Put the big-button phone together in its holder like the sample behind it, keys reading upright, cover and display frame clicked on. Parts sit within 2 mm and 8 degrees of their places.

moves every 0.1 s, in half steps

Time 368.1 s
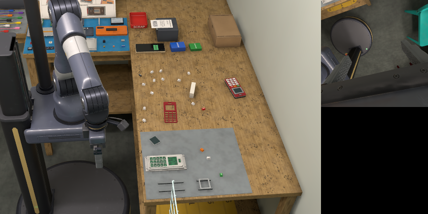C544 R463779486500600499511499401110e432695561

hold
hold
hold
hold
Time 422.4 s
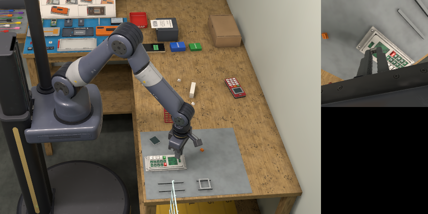C544 R531838533501600500461501408013e480716556

R425518480498426501500
R440520484498440501500
R457516489500458500500
R475508494500476500500
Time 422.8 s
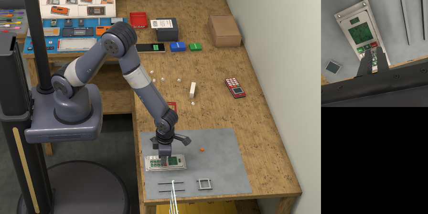C544 R518842529501600500506500400013e476714553

R488504497500488500500
hold
hold
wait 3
R501500502
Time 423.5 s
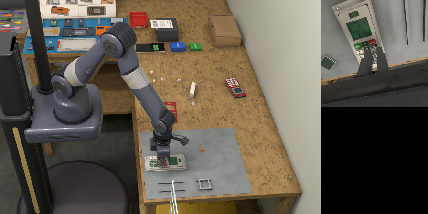C544 R517843529500600500511500401013e475714552

hold
R500500500
hold
hold
R499506498
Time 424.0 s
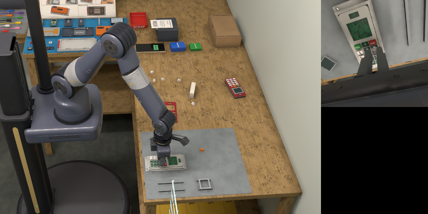C544 R517843529500600500511500401013e476714552

R499514498
R499514498
R500510500
R498506501
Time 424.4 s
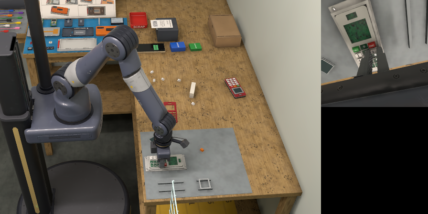C544 R517846528500600500511500401013e477716551

R498504501500500500505
hold
R500498500
R500490500
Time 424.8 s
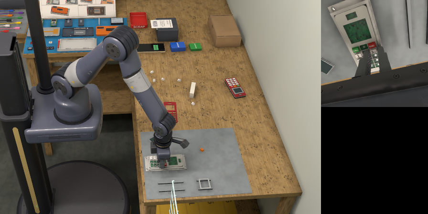C544 R517846528500600500511500401018e478716551

R499482503
R498468519500498500500
R500460542500492500504
R501468579500486500500
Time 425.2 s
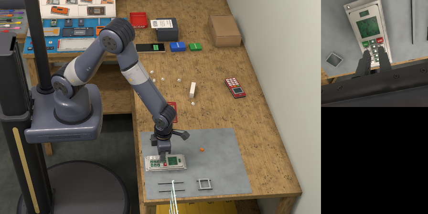C544 R517839535501600500515500401022e474712555

R501482612501480502506
R501492632500476500500
R500496634500476500504
R499498637500476500500
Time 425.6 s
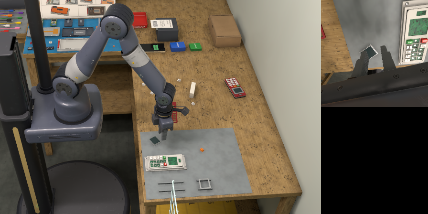C544 R518838563500600499532499405029e473708570

R500500639500476500500
R501500636502476499500
R502500638503476501500
R502500638503476501500
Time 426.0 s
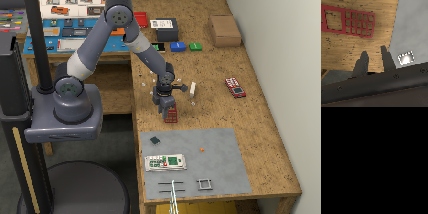C544 R518838593500600499549500413029e474707586

R503500635502476499500
R503500635502476499500
R502500638503474501500
R502502638503474501500
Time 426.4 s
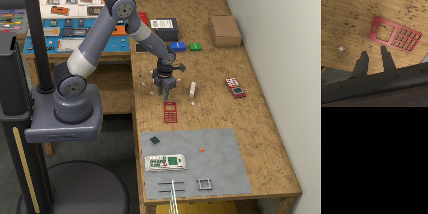C544 R519838623500600499564500423029e474710601

R502506638502476499500
R504512637502476499500
R504518633503476501500
R504526617503480501500
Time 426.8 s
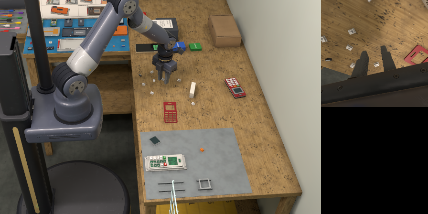C544 R519841652500600500577500436029e475717617

R503530591502484499500
R500526562502488499500
R501516535502494499500
R500506515
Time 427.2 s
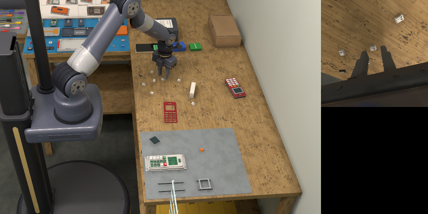C544 R520846664500600500581500442029e476725626

hold
hold
R499498498500498500500
hold
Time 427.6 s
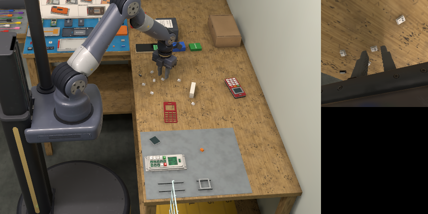C544 R520846664500600500582500442029e477725627

R499498498500500500500
R499500498500502500491
R501508502
R502518504500502500500
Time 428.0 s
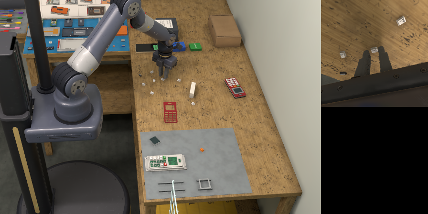C544 R520848665500600500581500441020e477726627

R501518502
R500512500
R499506498
R497504499500500500490
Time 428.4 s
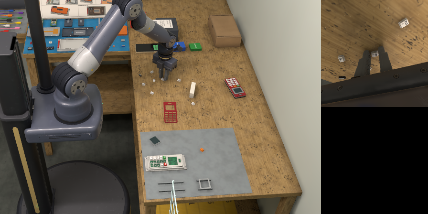C544 R520850665500600500581500441020e478728629

hold
hold
hold
hold
R499492498
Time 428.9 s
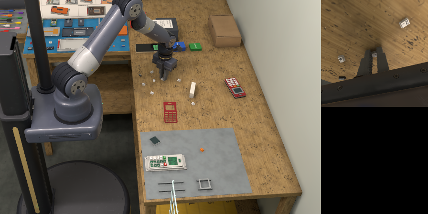C544 R520850665500600500581500441013e478728629

R500482496502502499500
R499468483502512499500
R497456464500528500500
R496450434500554500500
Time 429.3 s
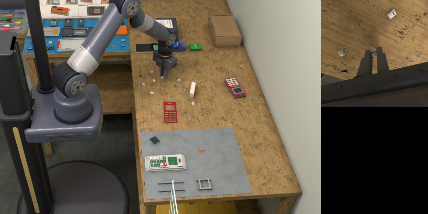C544 R520843660500600500571500429013e476723625

R494450406500578500500
R494464391498590501500
R494484386498592501500
R495494384500594500500
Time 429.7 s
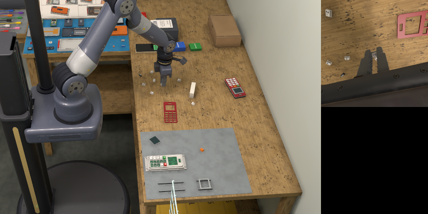C544 R519837637500600500511500401013e473713611

R494496386500594500500
R494498386498594501500
R494500386498596501500
R494500386498594501500
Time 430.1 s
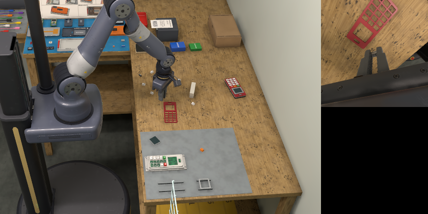C544 R518837612500600501443500418013e473709598

R494498386498594501500
R494498386498594501500
R494498388497594499500
R495500385497596499500
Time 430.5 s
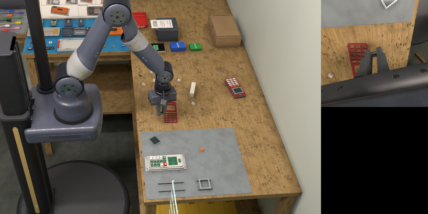C544 R516837587500600500403500476013e472706586

R494500386498594501500
R495500385500594500500
R495500385497596499500
R496500387497594499500
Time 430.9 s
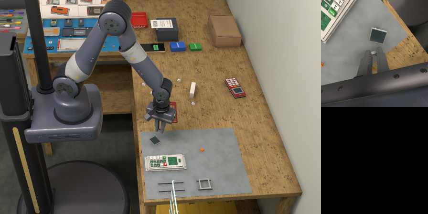C544 R515837562500600500411500545013e472706573

R496502387498594501500
R496508387498594501500
R497514389498592501500
R498520404498578501500
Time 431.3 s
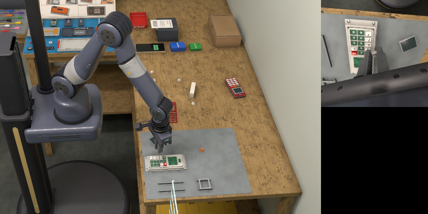C544 R514839538500600501461499592013e472709560

R498524424498562501500
R499520450498542501500
R498512468499526498500
R500504485499512498500
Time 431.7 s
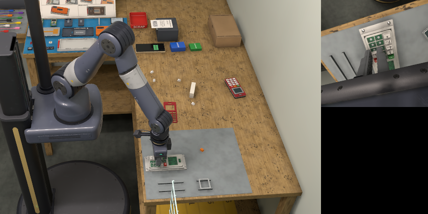C544 R514843528500600500488500599013e474713552

hold
hold
hold
R498508501
R498516501
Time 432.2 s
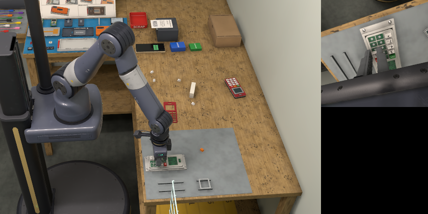C544 R514844528500600500489500599013e474714551

R498514501
R498510501
R498506501
R500502500500502500505
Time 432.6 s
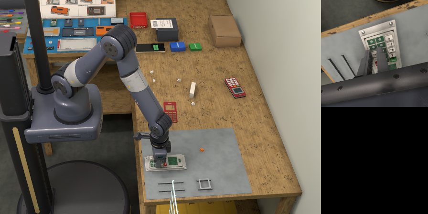C544 R514846528500600500489500599013e476715550

R500500500
hold
hold
R498498501
R498492501
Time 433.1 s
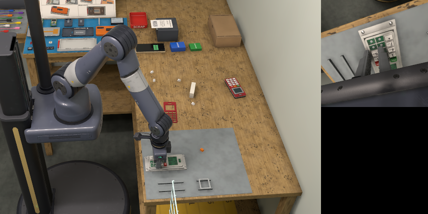C544 R514847528500600500489500599018e476715550

R499482503500498500500
R498468519500492500500
R497458541500482500504
R495466579500466500500
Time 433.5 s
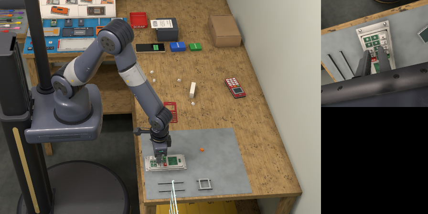C544 R513840532500600500483500599020e473711555

R492482612500452500505
R492492629500444500500
R491496634500442500503
R490500635502440499500
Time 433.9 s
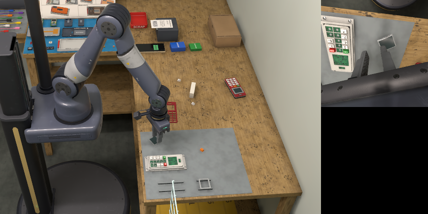C544 R512838559500600499446501584028e471706570

R490500635503440501500
R490500637503442501500
R492500636502442499500
R492500636502440499500
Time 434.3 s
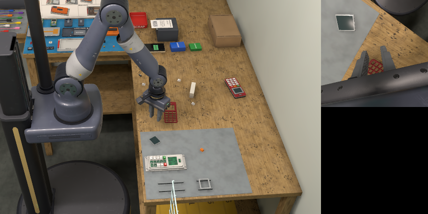C544 R511838588500600499415501553028e470705585

R490500637502440499503
R490500637503440501500
R492500636501440502500
R494500635503442501500
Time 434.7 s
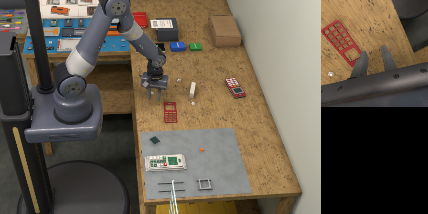C544 R509838618500600499401500510031e469707601

R492502636503442501500
R492502636502442499500
R493504638502440499500
R493512638503440501500
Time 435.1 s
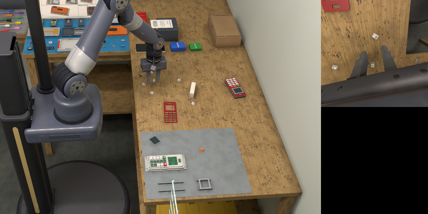C544 R507838648501600499406500467031e467712616

R493520633503442501500
R494528615503450501500
R495530590502460499500
R497524561502472499500
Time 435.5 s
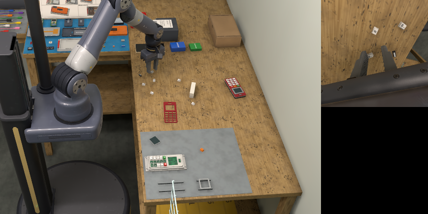C544 R506844673500600500425500434031e468722631

R499514536501484502500
R500506515
R499502503502498499500
R499498498
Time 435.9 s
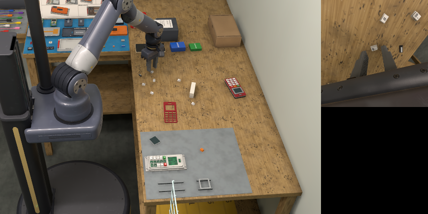C544 R505846678500600500430500429031e469725634

hold
hold
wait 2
R500498496
hold
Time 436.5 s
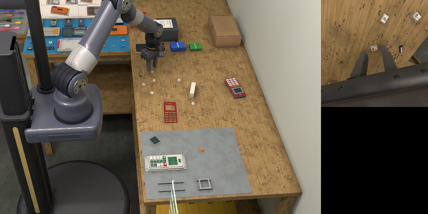C544 R506846678500600500430500429031e469725634

hold
hold
R498508501500500500489
R496518502
R498518501
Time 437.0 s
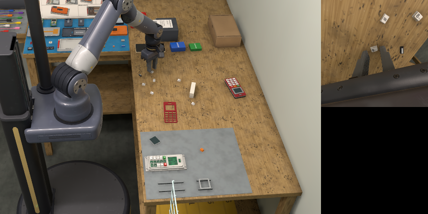C544 R505848678500600500430500429021e469726635

R499514498
R499508498
R499502498500500500490
hold
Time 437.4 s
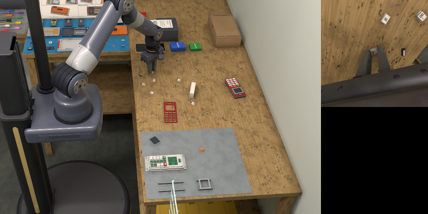C544 R505850678500600500430500429013e470727636

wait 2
R499498498500500500497
R499492498
R498484496
R500466480500496500500
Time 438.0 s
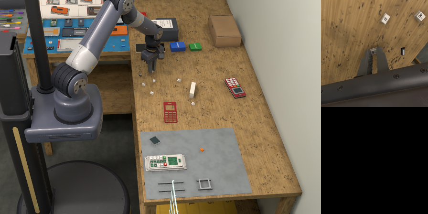C544 R505849678500600500430500429013e470726635

R500452458500492500500
R502448418500486500500
R503452386500482500500
R503468369500480500500
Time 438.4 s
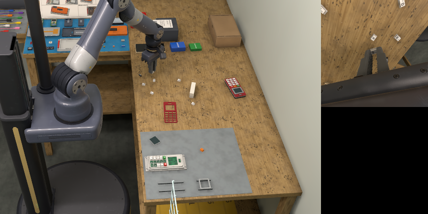C544 R506839662500600500437500422013e467715623

R502484362500476500500
R504496361500476500500
R504498361500476500500
R504498361500478500500
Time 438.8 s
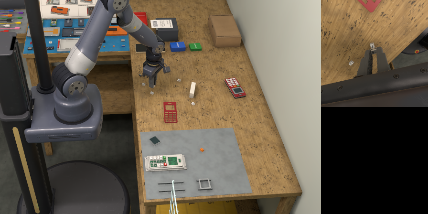C544 R507837633500600501452501412013e467708607

R503500360498478501500
R502500362497476499500
R505500363499476498500
R505500363500476500500
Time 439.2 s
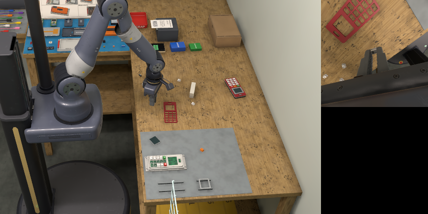C544 R508837603500600501468501405013e467704592

R507500362498476501500
R505500363497478499500
R505500363497478499500
R506502361500476500500
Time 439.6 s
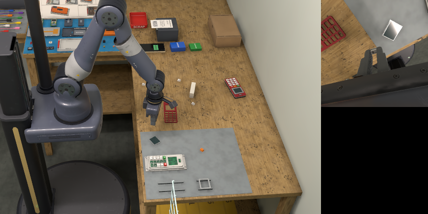C544 R509837573500600501484501401013e468704577

R506504361500476500500
R506506361497478499500
R507510367497478499500
R505520383498480501500
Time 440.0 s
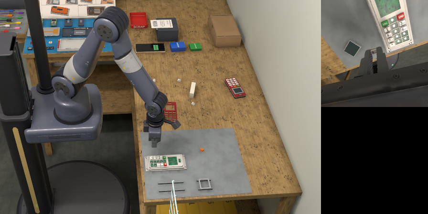C544 R510838543500600501502501400013e469707561

R505526405498484501500
R506522436497490499500
R504516461497494499500
R501508482
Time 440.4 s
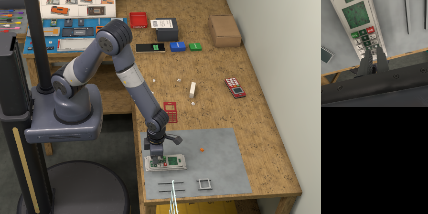C544 R511843528500600500510500401013e472712552

R499502494500498500500
hold
hold
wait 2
R499500503
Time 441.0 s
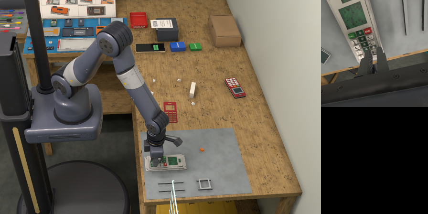C544 R510843528500600500511500401013e473713551

hold
R499500503
hold
hold
hold
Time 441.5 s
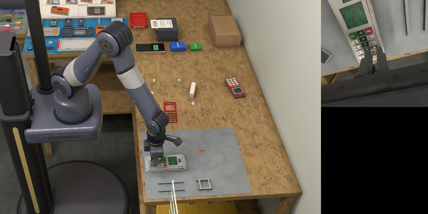C544 R510843528500600500511500401013e473713551

R500508500
R500514500
R500514500
R500510500
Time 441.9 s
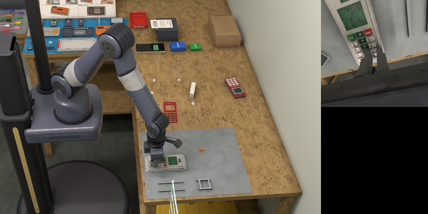C544 R511846528500600500511500401013e474714550

R500506500
R500504500500500500505
hold
hold
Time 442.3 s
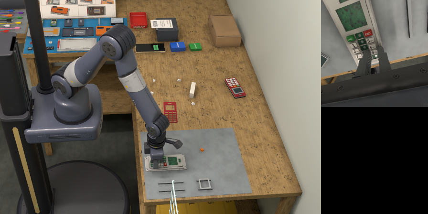C544 R511847528500600500511500401018e475715550

R498498501
hold
R498490501
R499482503
R499468518
R499460540500502500504
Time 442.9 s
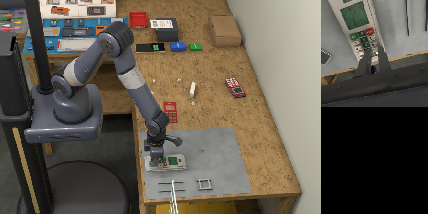C544 R511843530500600500511500401018e473712552

R499466578500504500500
R497480612500504500505
R495492628500504500500
R496498634500504500503
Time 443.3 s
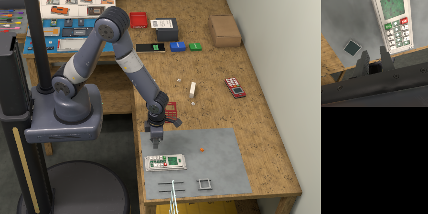C544 R511838551500600500508500400026e470706565

R496500634500504500500
R496500634502506499500
R495500637503506501500
R497500636503504501500
